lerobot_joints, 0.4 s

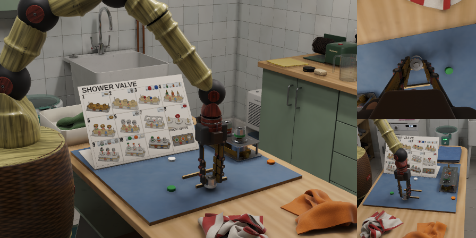R joints 22 27 35 81 0 36 69, 597 -223 57, 1 0 -100, -100 2 -1, 38. Torso joints 329. Base. Camera -146 -1507 755, 42 85 -32, 90 -44 1
{"j1.pos": 21.6, "j2.pos": 27.3, "j3.pos": 35.1, "j4.pos": 81.0, "j5.pos": 0.3, "j6.pos": 35.8, "j7.pos": 69.1, "grip.pos": 29, "t1.pos": 329.1, "forward.pos": 0.0, "left.pos": 0.0, "turn_left.pos": 0.0}

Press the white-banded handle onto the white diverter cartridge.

{"j1.pos": 18.4, "j2.pos": 22.6, "j3.pos": 31.9, "j4.pos": 81.9, "j5.pos": 0.2, "j6.pos": 43.1, "j7.pos": 72.3, "grip.pos": 21, "t1.pos": 329.2, "forward.pos": 0.0, "left.pos": 0.0, "turn_left.pos": 0.0}
